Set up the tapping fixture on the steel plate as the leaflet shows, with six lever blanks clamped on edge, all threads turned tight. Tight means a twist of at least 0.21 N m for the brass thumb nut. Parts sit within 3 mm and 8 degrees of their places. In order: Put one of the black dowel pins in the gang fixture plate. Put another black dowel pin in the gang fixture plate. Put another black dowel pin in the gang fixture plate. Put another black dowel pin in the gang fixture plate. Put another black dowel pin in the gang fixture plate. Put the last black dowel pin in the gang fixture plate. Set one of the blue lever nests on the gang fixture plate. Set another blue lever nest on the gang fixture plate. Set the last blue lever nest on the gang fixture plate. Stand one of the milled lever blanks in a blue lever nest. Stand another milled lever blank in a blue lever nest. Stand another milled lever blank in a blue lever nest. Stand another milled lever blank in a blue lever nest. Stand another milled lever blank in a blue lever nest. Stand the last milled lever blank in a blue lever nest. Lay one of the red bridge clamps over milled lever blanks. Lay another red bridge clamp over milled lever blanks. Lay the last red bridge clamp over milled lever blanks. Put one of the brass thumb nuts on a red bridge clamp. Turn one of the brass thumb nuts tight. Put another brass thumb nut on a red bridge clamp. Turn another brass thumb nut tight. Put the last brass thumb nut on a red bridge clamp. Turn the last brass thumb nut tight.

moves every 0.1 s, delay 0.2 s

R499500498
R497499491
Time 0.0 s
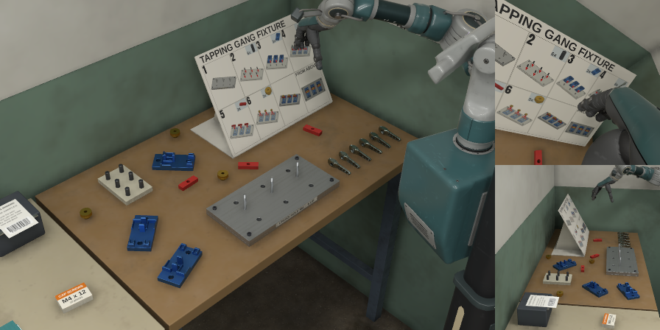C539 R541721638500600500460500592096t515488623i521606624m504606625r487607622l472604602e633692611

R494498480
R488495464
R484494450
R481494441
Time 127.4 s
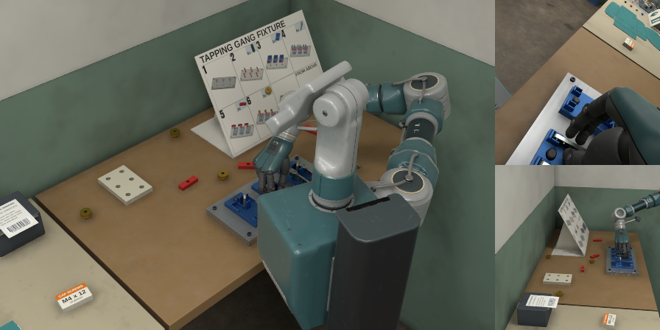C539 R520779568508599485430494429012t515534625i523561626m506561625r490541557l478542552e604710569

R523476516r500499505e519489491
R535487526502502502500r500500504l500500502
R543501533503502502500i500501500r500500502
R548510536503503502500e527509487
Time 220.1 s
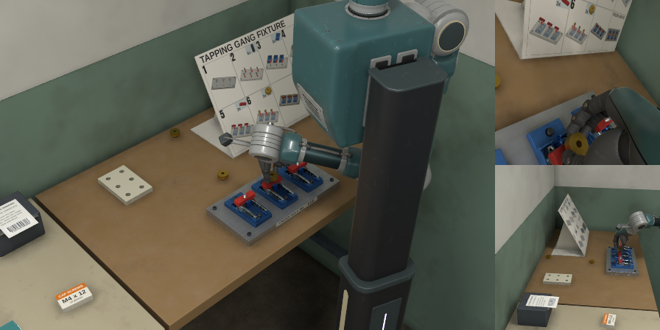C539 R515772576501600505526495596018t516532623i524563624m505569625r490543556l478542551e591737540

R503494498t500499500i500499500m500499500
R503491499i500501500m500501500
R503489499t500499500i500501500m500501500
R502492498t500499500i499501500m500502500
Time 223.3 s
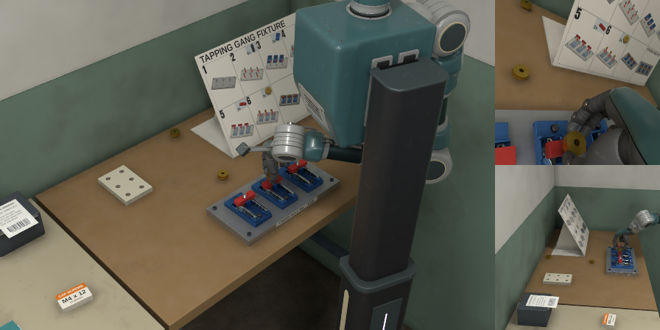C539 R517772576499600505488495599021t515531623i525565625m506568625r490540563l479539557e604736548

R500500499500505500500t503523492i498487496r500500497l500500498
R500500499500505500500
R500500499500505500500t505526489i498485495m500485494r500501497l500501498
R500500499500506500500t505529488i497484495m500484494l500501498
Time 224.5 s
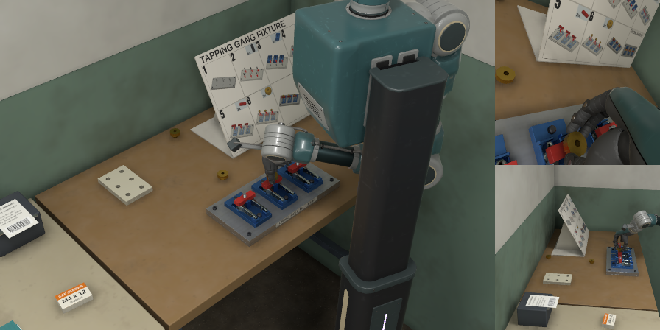C539 R516772576500600505508495600020t512531623i524564625m506568625r490542556l478542551e597737544

R501500499500505500500t510527489i498486495
R501500499500506500500m499485494
R501500499500506500500t511526490
R501500499501506500500
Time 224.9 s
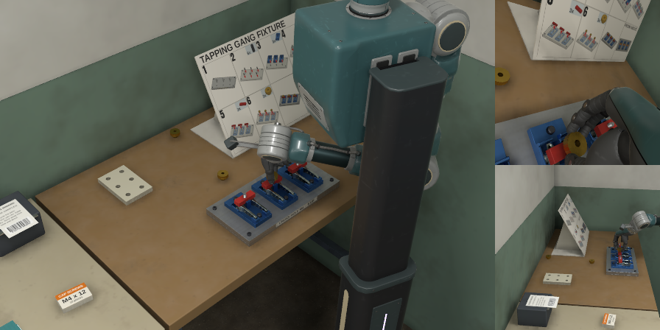C539 R516772576501600505514495599020t511530623i524564625m506568625r490543556l478542551e595737542

R501500499501506500500
hold
hold
R502497498t503519493i497491497m500488495
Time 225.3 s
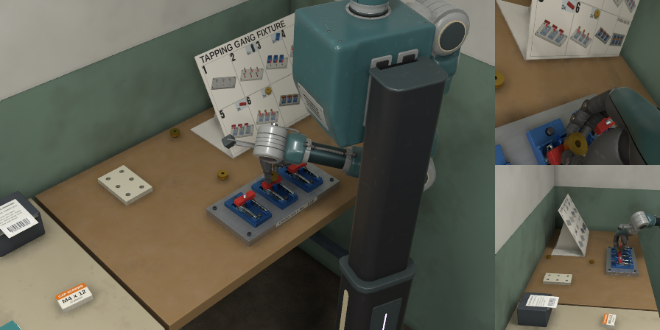C539 R516772576501600506521494598019t517531623i525562624m506568625r490543556l478542551e593737541

R502493498t501507498i499497499m500496499
R502490498t500499500i500501500m500501500
R502489498t500499500
R502491499t499498500i500501500m500501500
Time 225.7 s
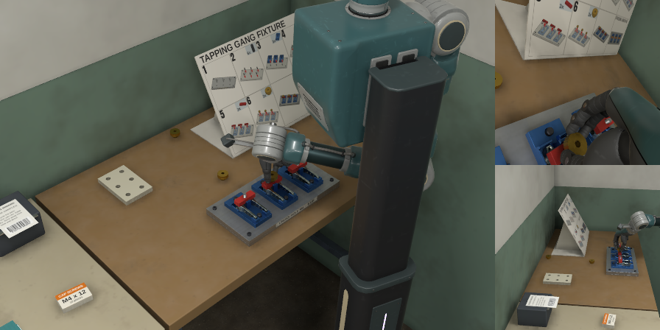C539 R516772576501600505522494597020t518531623i524563625m506569626r490543556l478542551e593737540

R500496500t499494500i500505500m500504500r500499502l500499501
R499498500t498491501i500508501m500506500r500498504l501498503
Ri499507501m500503500r500496505l501498506
Rt498495501r500498506l500500504
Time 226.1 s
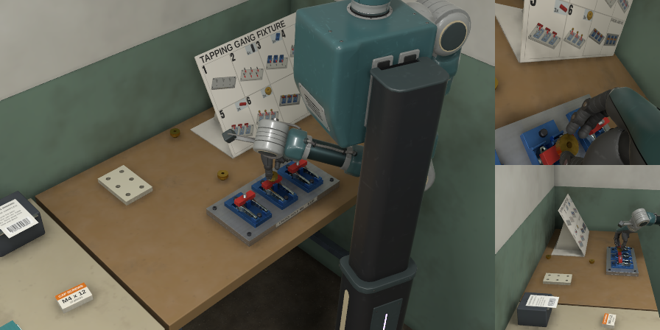C539 R517768576501600506523494597024t518528624i525565625m506570626r490543556l478542551e593737540

Ri499502500m501499500r500500504l500499503
R500501499500498500500t499500500i500500499m501498500r500501503l500500502
R500504499500490499500i500499500r500500502
R501506499500480499500r500500502l500500502e523500517
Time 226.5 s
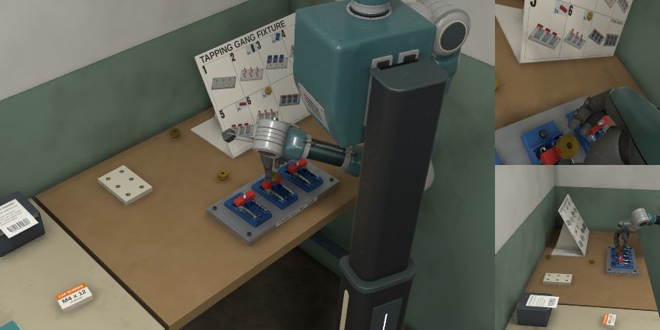C539 R517768576501600506523494597037t516521625i524572626m506573626r490540563l478540556e592737540

R501505499500474500500r500500502e529498523
R501503500500475500500t500503500i500497500m500497500l501499502e528497523
R500504499500484500500t500504499m500498499l501499501
R500507499t501511498i499494499m499494498r500500498l501500499
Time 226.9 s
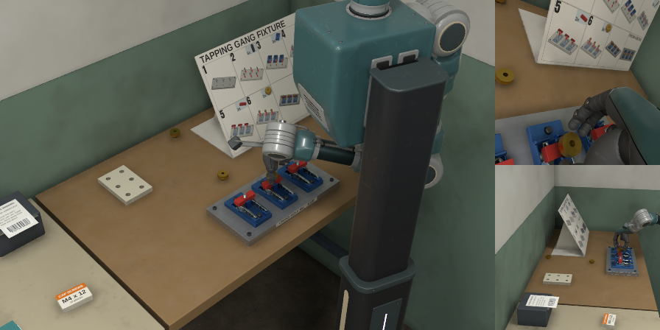C539 R517770576500600506500494600035t515521625i524572626m507572626r490540565l478540559e600736546

R499506498500500500500t500504500i500495500m500495500r500499500l500501500
Rt500502501i500499500m500501501r500500501l500500501
R499501498500501500500t500503499i500497499m500498499r500500501l500500501
R499501498500501500500t501518494i499490497m500491496r500501498l500500498
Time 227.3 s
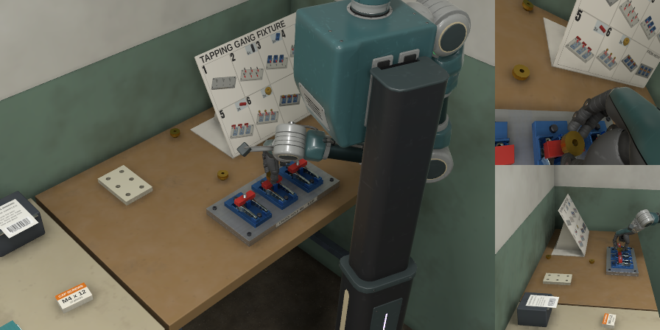C539 R517772576500600506486494599024t516528623i523568625m506568625r490540565l479539559e604736549

R499500499500502500500t503531487i498483494m499484493r500500497
R500500499500502500500t504533486i497481494m499483493r500500497l501500497
R500499499500503500500t504533485i497480493m499482493r500500497l501501497
R500499499500505500500r500500497
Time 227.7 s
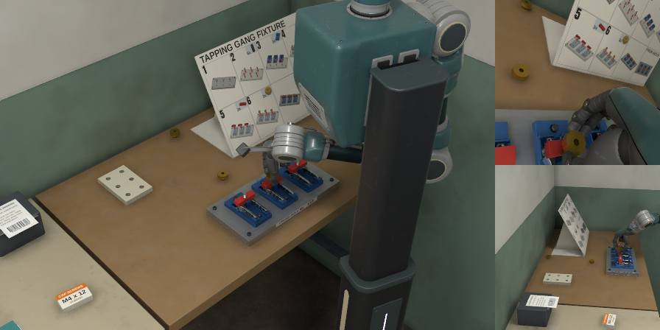C539 R517772576500600506488494599021t515531623i524566625m506568624r490541564l479539558e604736549

R500500499500506500500r500500497l500500498
R500500499500505500500r500500497l500500498
R500500499500505500500
R500500499500505500500t506531486i497482494r500501497l500501498
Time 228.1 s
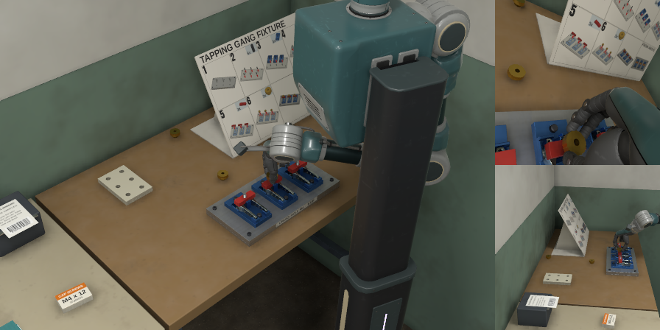C539 R517772576500600506494494600020t514531623i525565625m505567625r490540561l479540555e602736547

R500500499500505500500t506530487m500483493l500501498
R500500499500505500500t506529488i496483495m501484494
R500500499500505500500t506528488i496484495r499501499l500501498
R500500499500506500500m500485494
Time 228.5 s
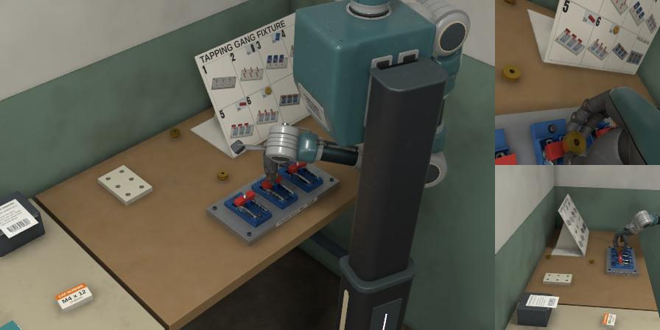C539 R517772576500600505500495600020t513531623i525565625m505567625r491541558l479541553e600736545

R500500499500506500500t507527489i497484494r499501499
R500500499500505500500t507526490i497485495r500501499
R500500499500505500500t508525490
R501500499500506500500t509525490m500485494
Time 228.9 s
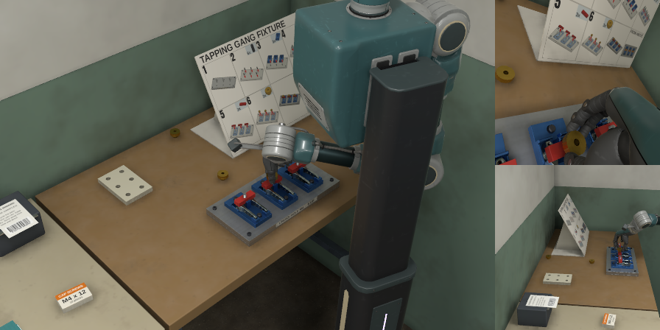C539 R517772576500600505507495600020t512531623i525565625m506568625r490542556l478542551e598736543

R501500499500506500500i497486495r500501500
R501500499500505499500
R500500499500505499500
R500500499500506500500t511526490
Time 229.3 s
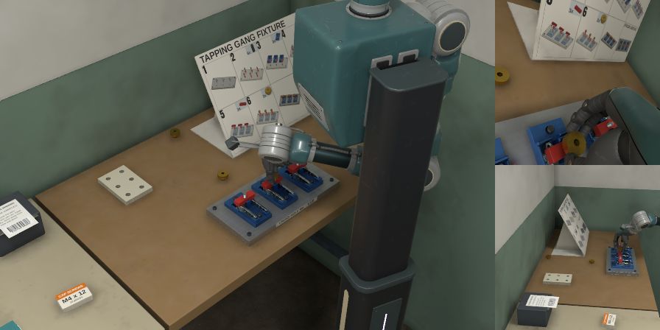C539 R517772576500600505514495599021t512531623i525565625m507568625r490543556l478542551e596737542

R501500498500506500500
R501500498500506500500
hold
Rt513527489i496486495m498485494
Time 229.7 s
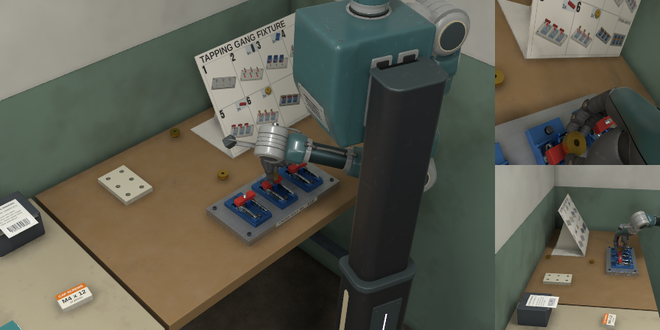C539 R516772576501600505520495598021t512531623i525565625m507568625r490543556l478542551e594737540

hold
hold
R501500499500504500500t513528489i497484495m499484494e497500501
R501500499500507500500
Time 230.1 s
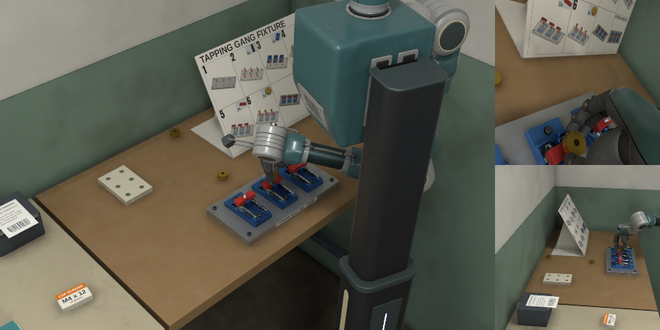C539 R516772576501600505523495597021t513531623i524565625m506568625r490543556l478542551e593737540

R501500499500509500500t513529488
R501500498500508500500
R501501498500506500500t510528488
Rt500523490m500484493
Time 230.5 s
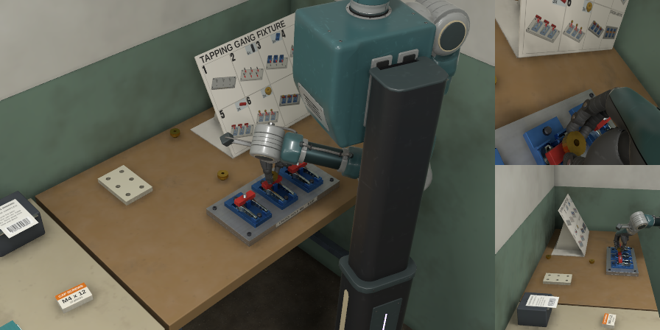C539 R516772576501600505529495596020t516531624i524565625m505567625r490543556l478542551e591737539

R503500496t491516493i498489496m501487495
Rt490504499i499492497
Rt492503499i499493497m500491496
R503497494t492496502i499498499m500494498r500499502l500499501
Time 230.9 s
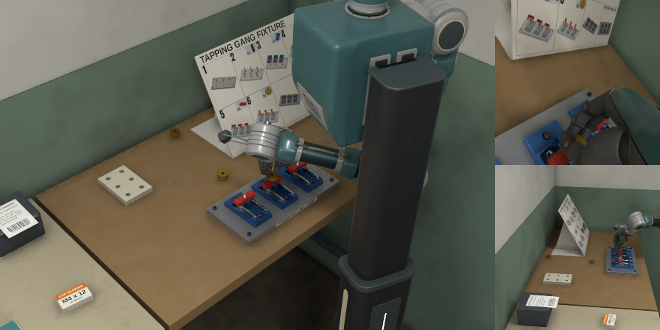C539 R516772577501600505534494594000t529548617i523560624m505565624r490543556l478542551e589736539

R503493494t491482506i500507501m500502500r500497504l501498505
R502490494t490473507i500512501m501508501r500498508l500499506
R502490494t489472506i501512501m500508500r500499505l501498507
R501494498t487478502
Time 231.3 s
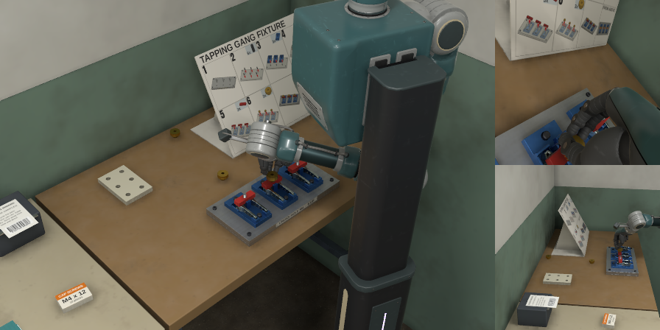C539 R516771577501600505534495594009t528542620i523564625m506567625r490541559l479540554e589736538

R499497501t493493500i500503500m500502500r500500502
Rt497500500l500500501
R499499500i500499500r500500502
Rt501502500r500500502
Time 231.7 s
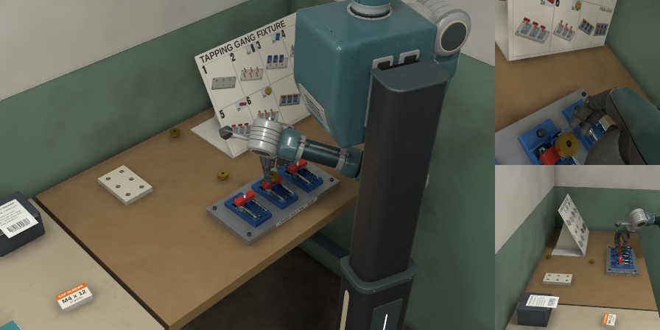C539 R517768576502600505534495594041t514517624i524574625m506574625r490541564l479539559e589736538

hold
R500498499
R500488499500499500500
R498479500500495500500t500499500i500502500m500502500
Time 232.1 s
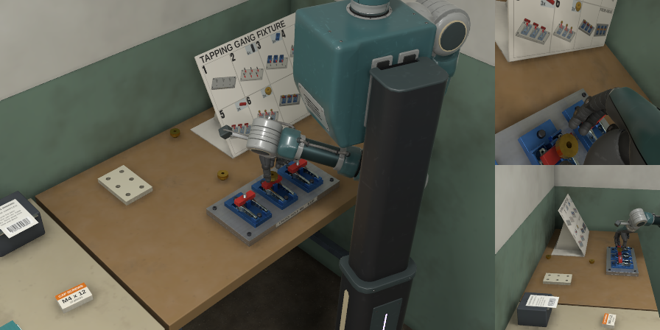C539 R517768576502600505534495594038t515520624i524573625m506574625r490540566l479539559e589736538

R491481505500481500500e506501520
R484491510501466499500e517501535
R480502515501456499500t500499500e526498543
R478509515500452500500e529495546
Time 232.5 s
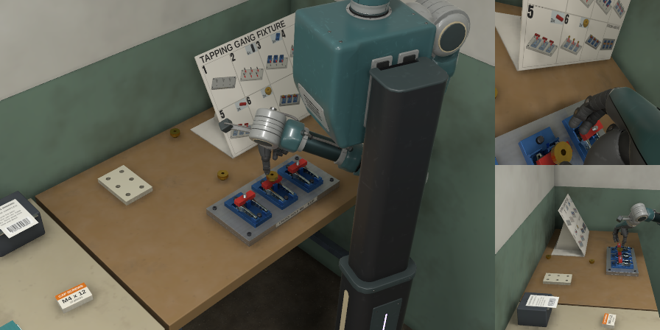C539 R514762577501600505517495598041t515519624i524575625m506575625r490540566l479539559e589737541

R478513514500451500500e529491550
R478513514500451500500e526486554
R478513514500451500500e520481557
R477513514499451500500e513476559
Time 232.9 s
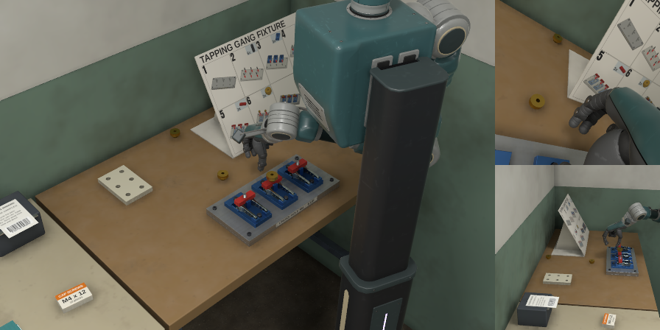C539 R506766583498600505453495588042t515518624i524575625m506576625r490540566l479539559e600735560

R477514514499451500500e505471561
R477513515499452501500e496465562
R479512514499455501500
R480511513499458501500
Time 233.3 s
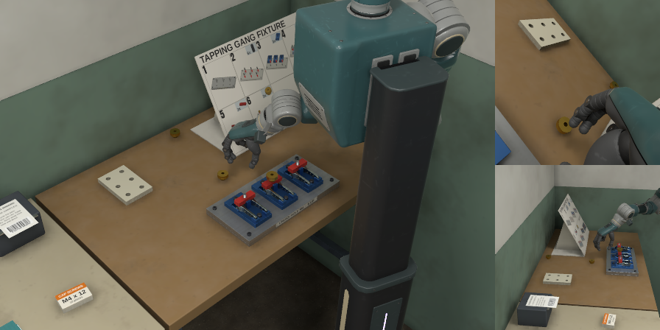C539 R497771589497600503408496538042t515518624i524575625m506576625r490540566l479539559e604726583

R482510512499462501500
R483510512500465500500
R484510511500469500500
R488512508500477501500
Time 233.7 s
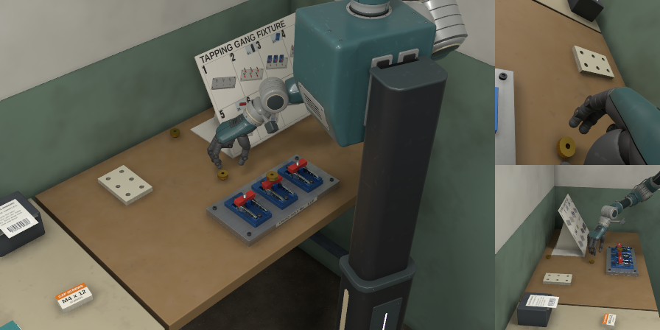C539 R489776595496600499402496481042t515518624i524575625m506576625r490540566l479539559e596710604

R493512504500486501500
R497508500
R499502499500498500500
hold
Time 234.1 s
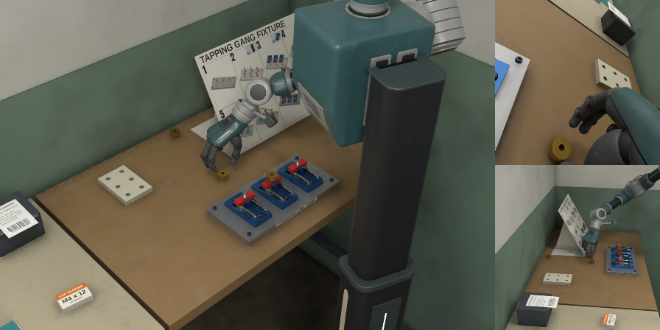C539 R485781598495600498411495454042t515518624i524575625m506576625r490540566l479539559e585704609

hold
R500508498
R500515497t500503500i500497500m500498500
R500517496t500508500i500492500m500492500
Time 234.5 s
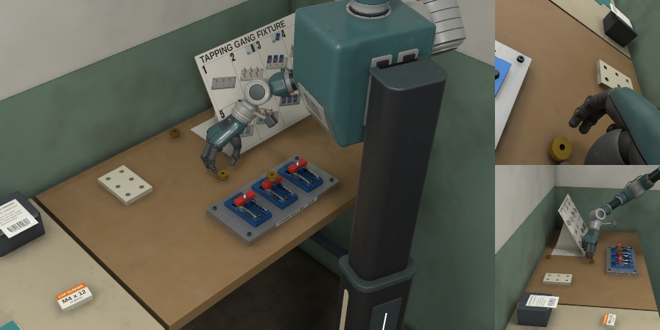C539 R485781598495600498412495454042t515518624i524575625m506576625r490540566l479539559e584705609

R500513498t500505500i500495500m500494500
R500508498t501505499m500498499r500500499
R500503499t500500501i500498500m500499500r500499500
Rt500503500i500495500m500496500
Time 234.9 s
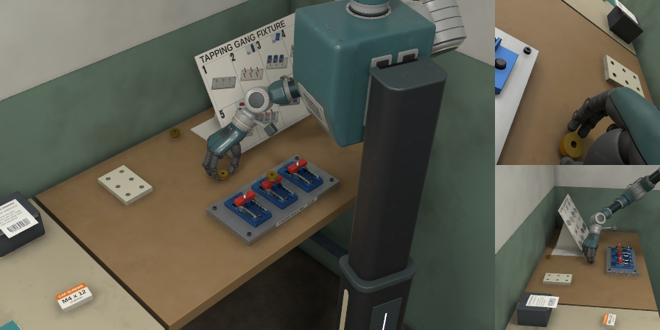C539 R486788597496600498412495454030t515524624i524569625m506569625r490540566l479539559e583708606

R500500499m500496501
Rt500505500m500496500
Rt500505499i499498499m500499499r500501499
Rt501512497i499495498m500497498r500500498l500501498
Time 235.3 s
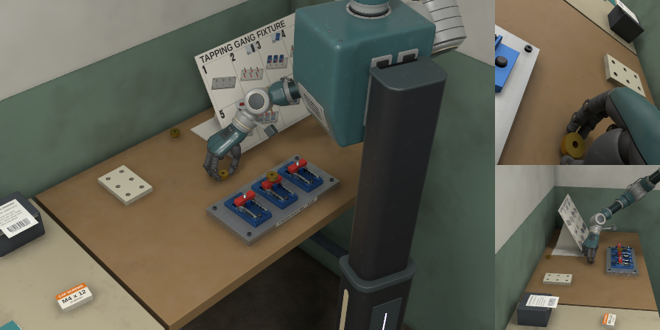C539 R486788597495600498412495454026t515526624i524566626m506567625r490540566l479539559e583708606

Rt502517495i499492498m500494497r500500497l501500497
R499498499i499492498m500493498r500500497l501500497
R500487499i499491498m499492498r500500497l501501498
R502476498500497500500r500500497l501500498
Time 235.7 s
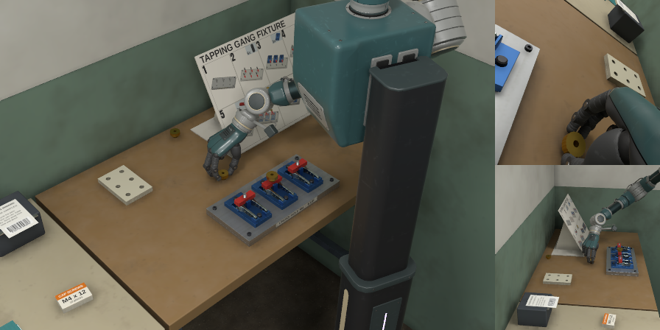C539 R486788597495600498412495454023t515528624i524565625m507567625r490540564l479539557e583708606

R512472498500483500500r500500497l500500498
R522474497500468500500t501515496m500492497r500500497l500500498
R530480498501458500500
R532487496500454499500r500501497l500501498
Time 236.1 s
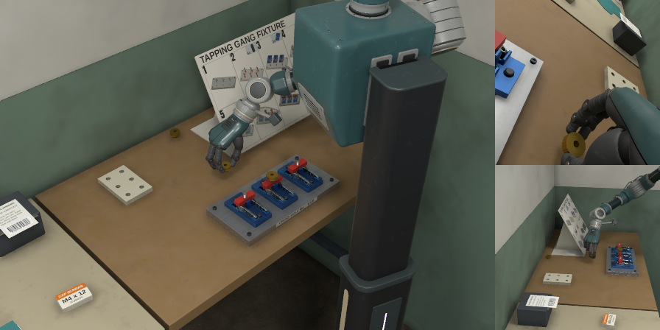C539 R489780597496600497419495441022t515528624i524564625m506566625r490540560l479540555e585705609

R533491495500452499500e485487507
R533491495500451499500e483486507
R534491496500451499500i498493498m500493497r499501499l500501499e484486507
R534491495500451499500e485487506
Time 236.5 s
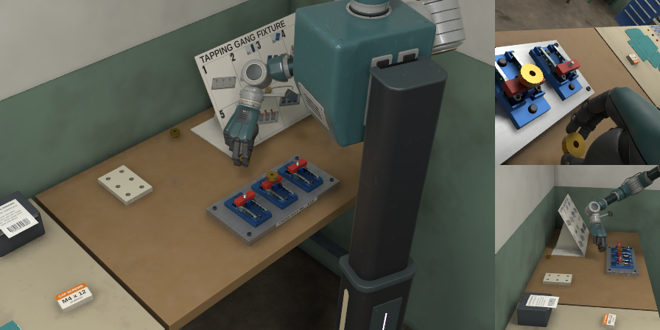C539 R502774596498600495470495405022t515528624i524564625m506566625r491541557l479541552e583700612

R534491495500451499500e486487505
R534491495500451499500t501515496r500502499l500501499e489487505
R535491495500451499500e492487506
R534492495501451499500e495486507
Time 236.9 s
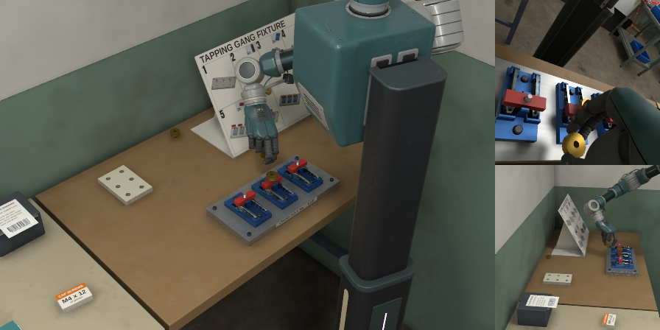C539 R516770595501600495537495407022t515528624i524564625m506566625r490541557l478542552e578695615

R532492496501454499500e497487506
R529494496500459499500e498487506
R521500497500470498500e499493503
R513506498500482499500e498499500
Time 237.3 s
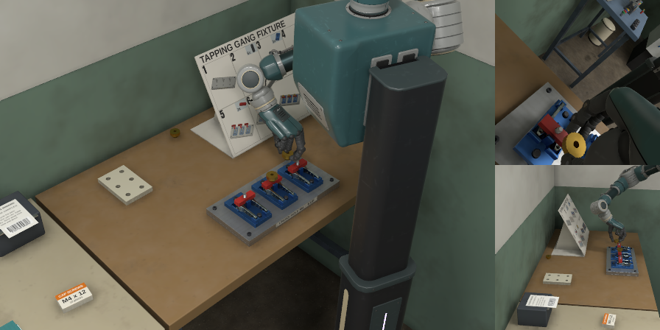C539 R530767594504600497586496449022t515528624i524564625m506566625r490543556l478542551e577689618

R505506498500492499500
hold
hold
hold
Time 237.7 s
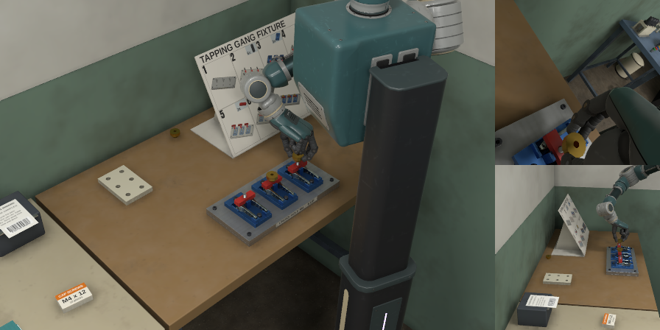C539 R535768593505600498595494470022t515528624i524564625m506566625r490543556l478542551e577688618

hold
R500501499500500499500
R500502500
R500504500
R500505500
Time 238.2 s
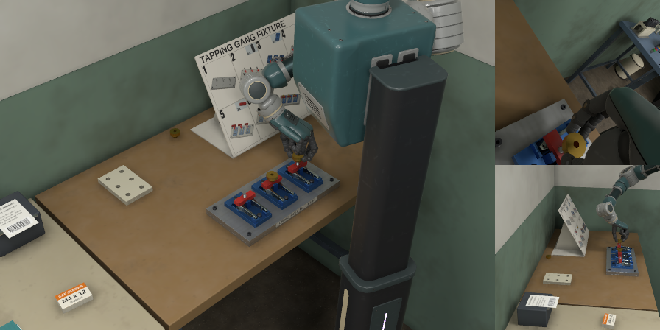C539 R535769593506600498595494470022t515528624i524564625m506566625r490543556l478542551e577688618

R500506499
R500506499
hold
hold
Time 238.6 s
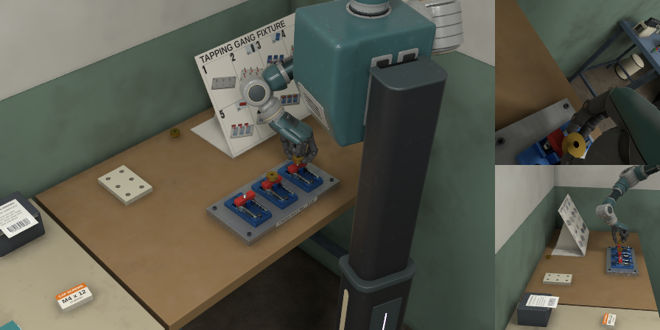C539 R535771594506600498595493470022t515528624i524564625m506566625r490543556l478542551e576689618

R500502499499518500500t500516495i499492498
R500502499499537500500
R501502499499552500500
R501501498500558500500e544509500
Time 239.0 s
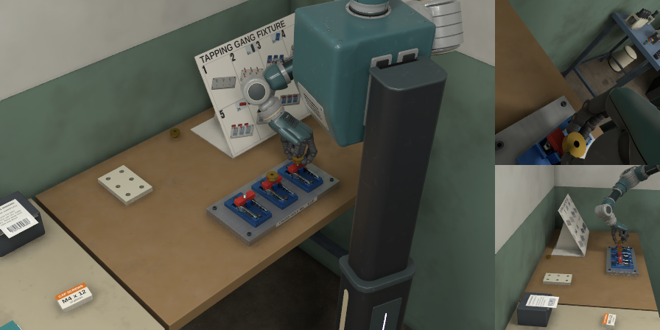C539 R535771594506600497589493456022t514528624i524564625m506566624r490543556l478542551e577690617

R500501498500562501500t502517495i498491497m500491497
R500501498500562501500e558505495
R500501498499563501500
R499501499499563501500t503518495
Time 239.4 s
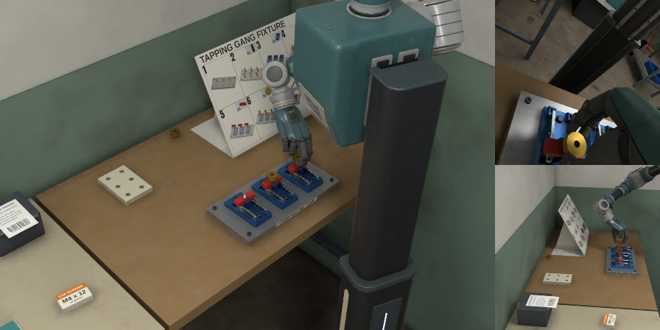C539 R535771594502600494531493405022t514528624i524564625m506567625r490543556l478542551e594693617

R499500499500563501500e562500481
R499500499500562501500
R499500500500557502500
R498500500500552502500e542506472
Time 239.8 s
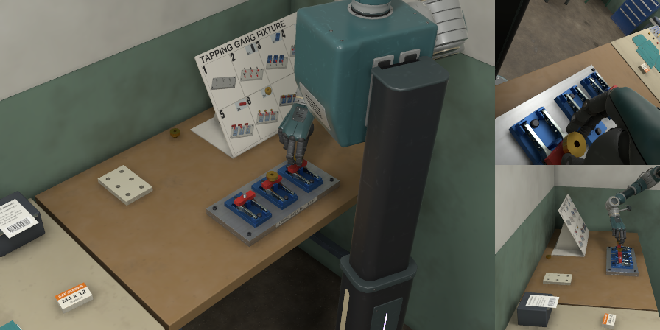C539 R536772593497600495448494415022t514529624i524564625m506567625r490543556l478542551e619694612

R498499499500547502500e537520460
R498499499500545502500e531528452
R498500499500544501500
R498500499500544501500
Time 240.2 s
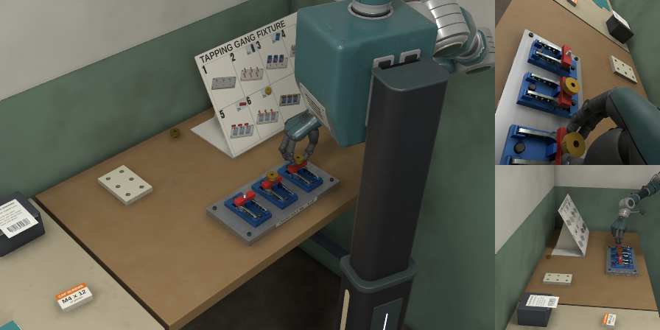C539 R535772592493600498405493470022t515528624i524565625m506566625r490543556l478542551e636697601

R497500500500546501500
R497500500501549501500
R497500501501555501500
R498500502501560500500
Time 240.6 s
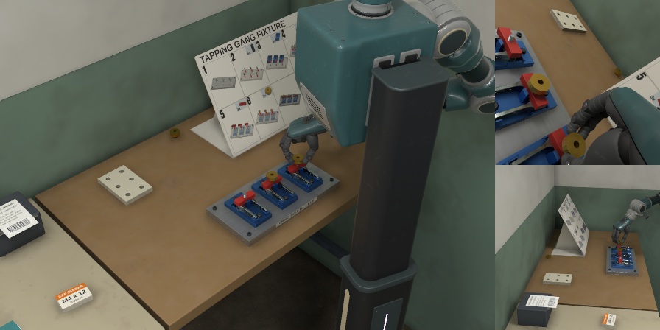C539 R535772592493600502405493532022t515528624i524564625m506566625r490543556l478542551e642710579

R499500503501562500500t501518495i499493498m500493498
R499501503501562500500e433531422
R500501503500563500500e433521457
R500502503500563500500t501517495m500494497e435515489
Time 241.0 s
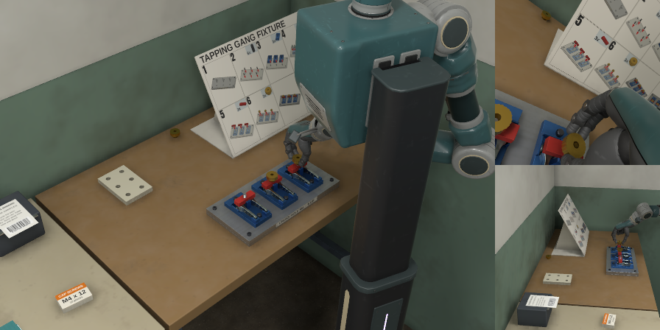C539 R534772592497600506459493591022t515527624i524564625m506566625r490543556l478542551e628729545

R500502504500562499500t501516495i498493498e430510494
R500502503500561499500t501512497i499495499m499496499e431506501
R500502502499556500500t501505499i500499500m500499500e442503516
R501501502500545500500t501501500i501502500m500501501
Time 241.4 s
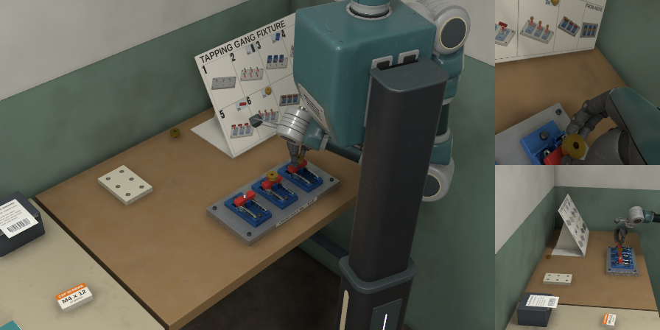C539 R534772593503600506543493590022t514526624i524563625m507565624r490543556l478542551e601736533

R501500500499511500500t501500500i500502500m500502500e492501510
R500499497499477500500t501500500i500504500m500503500
R501498497499452500500t501499500i500504500m500503500e560501520
R501498497499442500500t500497499i500506500m500505500r500499501l500499501
